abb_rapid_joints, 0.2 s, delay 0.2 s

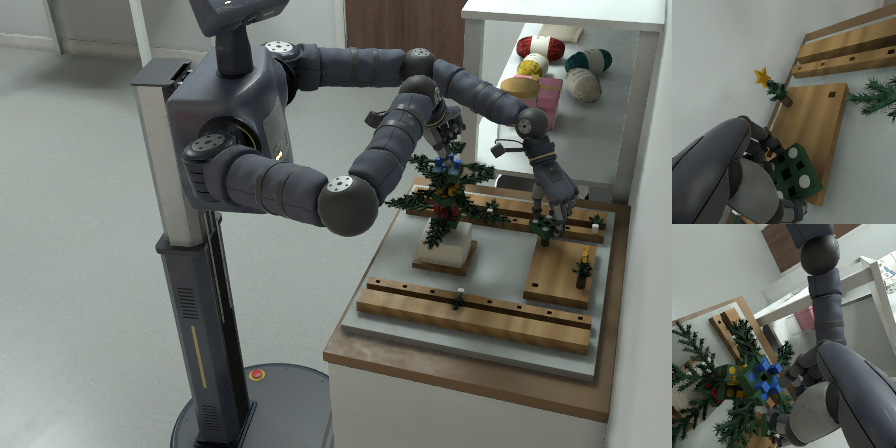R joints 99 35 -83 113 95 -56 -21, 470 13 302, 35 6 -94, -8 100 3, 16, tips 15 26 124, 15 69 125, 7 45 71, -10 41 64, -22 39 58. L joints 83 24 -95 57 105 -46 -28, 691 90 95, 0 0 -100, -59 81 0, 34, tips 15 -12 125, 15 -78 126, 6 -44 72, -10 -40 64, -21 -39 58. Torso joints 727. Base. Camera 559 -1404 1100, -19 81 -56, 98 19 -5
T_ROB_R: MoveAbsJ [99.4,35.1,-82.8,112.7,95.2,-55.7,-20.9], vmax, fine, tool0;
T_ROB_R: g_MoveTo 16.0;
T_ROB_R: Set_thumb [15.2,25.6,123.9];
T_ROB_R: Set_index [15.4,68.6,125.3];
T_ROB_R: Set_middle [6.7,44.5,71.0];
T_ROB_R: Set_ring [-9.9,41.3,63.8];
T_ROB_R: Set_little [-21.7,39.4,58.1];
T_ROB_L: MoveAbsJ [82.6,23.6,-94.7,57.2,105.2,-45.6,-27.9], vmax, fine, tool0;
T_ROB_L: g_MoveTo 34.4;
T_ROB_L: Set_thumb [15.0,-11.6,124.5];
T_ROB_L: Set_index [14.8,-78.3,125.6];
T_ROB_L: Set_middle [6.4,-43.9,72.3];
T_ROB_L: Set_ring [-9.7,-40.4,63.8];
T_ROB_L: Set_little [-21.2,-39.0,57.8];
Set_torso [726.8];
Set_base [0.0,0.0,0.0];

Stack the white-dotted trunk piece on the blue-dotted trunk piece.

T_ROB_R: MoveAbsJ [89.6,41.0,-75.1,97.5,119.1,-71.5,-71.2], vmax, fine, tool0;
T_ROB_R: g_MoveTo 16.3;
T_ROB_R: Set_thumb [15.3,25.3,123.9];
T_ROB_R: Set_middle [5.7,44.6,72.6];
T_ROB_R: Set_ring [-9.9,40.7,64.9];
T_ROB_R: Set_little [-21.4,39.3,58.7];
T_ROB_L: MoveAbsJ [83.7,24.0,-94.7,58.1,105.1,-46.4,-26.9], vmax, fine, tool0;
T_ROB_L: g_MoveTo 19.4;
T_ROB_L: Set_thumb [16.0,-24.3,123.6];
T_ROB_L: Set_index [16.3,-65.3,123.6];
T_ROB_L: Set_middle [6.4,-43.9,68.4];
T_ROB_L: Set_ring [-9.6,-40.3,59.9];
T_ROB_L: Set_little [-20.7,-39.1,54.0];
Set_torso [730.6];
Set_base [-0.2,0.0,0.0];
